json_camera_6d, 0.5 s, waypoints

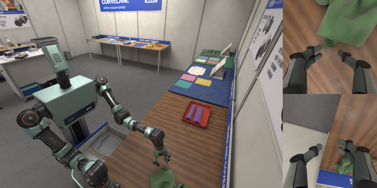R -134 542 633, 24 89 39, 26 -45 86, 40, tips 0 -29 146, 12 28 147, -12 28 147. L 139 456 841, 19 88 43, -89 34 -30, 40, tips 0 29 145, 12 -28 146, -12 -28 146. Base. Camera 1716, -2 -84 -55
{"right": {"position": [-0.134, 0.542, 0.633], "rotation": [-0.935, 0.106, 0.338, 0.259, -0.447, 0.856], "gripper": 0.040, "thumb": [0.000, -0.029, 0.146], "index": [0.012, 0.028, 0.147], "middle": [-0.012, 0.028, 0.147]}, "left": {"position": [0.139, 0.456, 0.841], "rotation": [0.412, 0.321, -0.853, -0.891, 0.340, -0.302], "gripper": 0.040, "thumb": [0.000, 0.029, 0.145], "index": [0.012, -0.028, 0.146], "middle": [-0.012, -0.028, 0.146]}, "base": [0.000, 0.000, 0.000]}

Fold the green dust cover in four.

{"right": {"position": [-0.135, 0.542, 0.633], "rotation": [-0.935, 0.107, 0.338, 0.259, -0.447, 0.856], "gripper": 0.040, "thumb": [0.000, -0.029, 0.146], "index": [0.012, 0.028, 0.147], "middle": [-0.012, 0.028, 0.147]}, "left": {"position": [0.154, 0.462, 0.850], "rotation": [0.346, 0.342, -0.874, -0.908, 0.358, -0.220], "gripper": 0.040, "thumb": [0.000, 0.029, 0.145], "index": [0.012, -0.028, 0.146], "middle": [-0.012, -0.028, 0.146]}, "base": [0.000, 0.000, 0.000]}
